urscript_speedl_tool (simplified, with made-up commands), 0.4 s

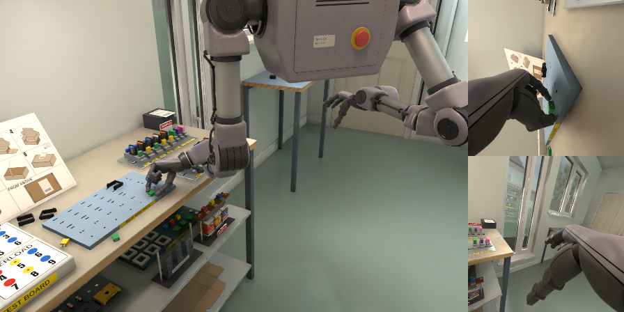R 351 444 1244, -49 81 33, -7 -42 91, 96, tips 15 -12 123, 26 105 124, 5 106 125, -16 106 122, -40 102 103. L -298 626 1030, -45 61 -65, 88 19 -43, 15, tips 14 -26 124, 22 -68 125, 5 -44 74, -11 -40 66, -27 -38 60. Base. Camera 655, -1 44 90, 100 3 0

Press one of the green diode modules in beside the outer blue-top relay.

right: speedl(in_tool([0.000, 0.000, 0.000, 0.00, 0.00, 0.00]), a=5)
right: rq_move(0)
right: set_thumb([0.000, 0.000, 0.000])
right: set_index([0.000, 0.000, 0.000])
right: set_middle([0.000, 0.000, 0.000])
right: set_ring([0.000, 0.000, 0.000])
right: set_little([0.000, 0.000, 0.000])
left: speedl(in_tool([0.000, 0.000, 0.000, 0.00, 0.00, 0.00]), a=5)
left: rq_move(236)
left: set_thumb([-0.001, -0.015, 0.000])
left: set_index([-0.003, 0.016, 0.000])
left: set_middle([0.000, 0.000, 0.000])
left: set_ring([0.000, 0.000, 0.000])
left: set_little([0.000, 0.000, 0.000])
set_base([0.000, 0.000, 0.000])
